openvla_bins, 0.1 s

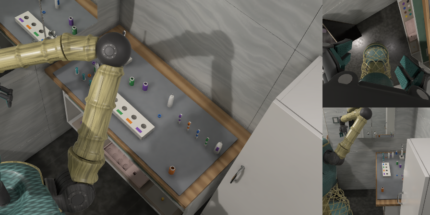R -659 -22 1526, -13 55 83, 99 3 13, 112. Base. Camera 1688, 13 -55 -82

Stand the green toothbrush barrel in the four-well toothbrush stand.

128 128 128 128 128 128 255 143 128 115
